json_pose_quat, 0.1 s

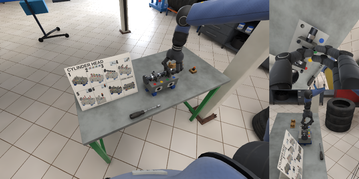R 718 -405 977, 0 0 -100, -80 -60 0, 0, tips 0 -12 159, 15 12 161, -15 3 156. Base. Head -12 49. Camera 132 -24 1540, 64 -13 -76, -21 -98 0
{"arm": {"position": [0.718, -0.405, 0.977], "rotation": [0.001, 0.894, -0.449, 0.000], "gripper": 0.000, "thumb": [0.000, -0.012, 0.159], "index": [0.015, 0.012, 0.161], "middle": [-0.015, 0.003, 0.156]}, "base": [0.000, 0.000, 0.000], "head": [-0.209, 0.855]}

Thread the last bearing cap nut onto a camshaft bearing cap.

{"arm": {"position": [0.721, -0.403, 0.975], "rotation": [0.001, 0.781, -0.625, -0.001], "thumb": [0.000, -0.005, 0.155], "index": [0.015, 0.002, 0.155], "middle": [-0.015, 0.002, 0.156]}}
